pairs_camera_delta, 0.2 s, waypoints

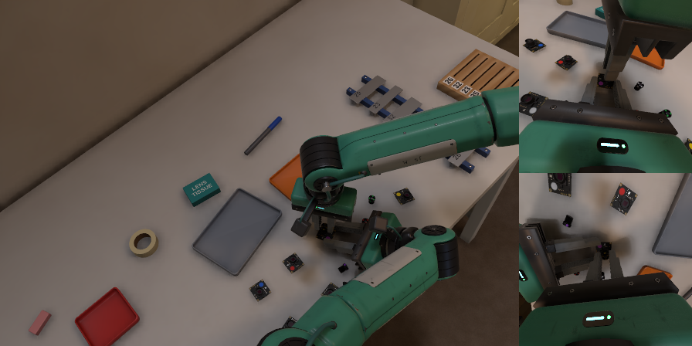R 129 102 922, 13 56 82, -94 -19 28, 15. L 151 124 930, -71 -5 70, 48 -76 43, 31. Camera 870, -13 -55 -82

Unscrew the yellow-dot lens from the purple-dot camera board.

R: position x=+0 y=+0 z=-1 rotation rx=+2.9 ry=+12.5 rz=+18.6 grip=-1 | L: position x=+0 y=+0 z=+0 rotation rx=+0.1 ry=+0.1 rz=+0.0 grip=-10
